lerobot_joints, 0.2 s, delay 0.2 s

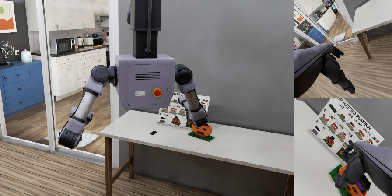R joints 6 27 94 12 -67 28, 513 -471 160, 0 1 -100, 92 -40 0, 39, tips 15 10 117, 24 84 120, 5 43 74, -11 40 66, -27 38 59. L joints -31 28 129 12 -59 21, 330 350 148, 0 0 -100, -100 0 0, 96, tips 15 12 123, 26 -105 124, 5 -106 125, -16 -106 122, -40 -102 103. Torso joints 528. Base. Camera -1353 294 929, 93 -22 -30, -22 -98 2
{"right_j1.pos": 6.2, "right_j2.pos": 27.4, "right_j3.pos": 94.4, "right_j4.pos": 11.5, "right_j5.pos": -66.7, "right_j6.pos": 27.7, "right_grip.pos": 40, "right_thumb_x.pos": 15.2, "right_thumb_y.pos": 10.0, "right_thumb_z.pos": 117.2, "right_index_x.pos": 24.0, "right_index_y.pos": 83.8, "right_index_z.pos": 120.1, "right_middle_x.pos": 5.0, "right_middle_y.pos": 43.5, "right_middle_z.pos": 74.2, "right_ring_x.pos": -11.3, "right_ring_y.pos": 40.0, "right_ring_z.pos": 65.8, "right_little_x.pos": -27.1, "right_little_y.pos": 37.8, "right_little_z.pos": 59.0, "left_j1.pos": -31.3, "left_j2.pos": 28.5, "left_j3.pos": 129.0, "left_j4.pos": 11.7, "left_j5.pos": -58.8, "left_j6.pos": 20.6, "left_grip.pos": 100, "left_thumb_x.pos": 15.0, "left_thumb_y.pos": 12.0, "left_thumb_z.pos": 123.1, "left_index_x.pos": 25.9, "left_index_y.pos": -105.4, "left_index_z.pos": 124.4, "left_middle_x.pos": 5.0, "left_middle_y.pos": -106.2, "left_middle_z.pos": 125.3, "left_ring_x.pos": -16.1, "left_ring_y.pos": -106.4, "left_ring_z.pos": 121.7, "left_little_x.pos": -39.7, "left_little_y.pos": -102.0, "left_little_z.pos": 103.2, "t1.pos": 528.0, "forward.pos": 0.0, "left.pos": 0.0, "turn_left.pos": 0.0}

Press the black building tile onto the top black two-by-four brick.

{"right_j1.pos": 11.9, "right_j2.pos": 14.0, "right_j3.pos": 87.1, "right_j4.pos": 18.3, "right_j5.pos": -62.2, "right_j6.pos": -6.8, "right_grip.pos": 27, "right_thumb_x.pos": 15.7, "right_thumb_y.pos": 18.8, "right_thumb_z.pos": 107.9, "right_index_x.pos": 23.7, "right_index_y.pos": 74.6, "right_index_z.pos": 109.0, "right_middle_x.pos": 5.0, "right_middle_y.pos": 43.5, "right_middle_z.pos": 74.1, "right_ring_x.pos": -11.4, "right_ring_y.pos": 40.0, "right_ring_z.pos": 65.9, "right_little_x.pos": -27.3, "right_little_y.pos": 37.9, "right_little_z.pos": 58.8, "left_j1.pos": -31.3, "left_j2.pos": 28.5, "left_j3.pos": 129.0, "left_j4.pos": 11.8, "left_j5.pos": -58.7, "left_j6.pos": 20.6, "left_grip.pos": 100, "left_thumb_x.pos": 15.0, "left_thumb_y.pos": 11.9, "left_thumb_z.pos": 123.1, "left_index_x.pos": 25.9, "left_index_y.pos": -105.4, "left_index_z.pos": 124.4, "left_middle_x.pos": 5.0, "left_middle_y.pos": -106.2, "left_middle_z.pos": 125.3, "left_ring_x.pos": -16.1, "left_ring_y.pos": -106.4, "left_ring_z.pos": 121.6, "left_little_x.pos": -39.7, "left_little_y.pos": -102.0, "left_little_z.pos": 103.2, "t1.pos": 528.0, "forward.pos": 0.0, "left.pos": 0.3, "turn_left.pos": 0.0}
